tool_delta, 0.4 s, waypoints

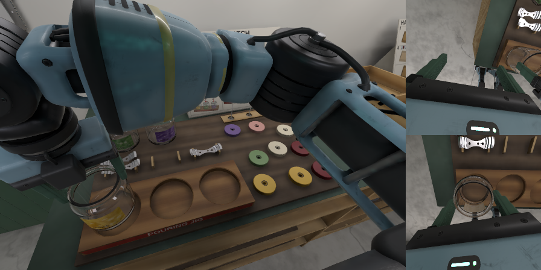R -189 261 161, -7 99 12, 87 0 49, 82. L -369 200 94, -4 99 14, 96 0 27, 110. Base. Head -16 42. Camera 404, 0 68 74, 100 0 0

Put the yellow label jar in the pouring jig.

R494505514499500509486 L500500500 B500500500 E501500
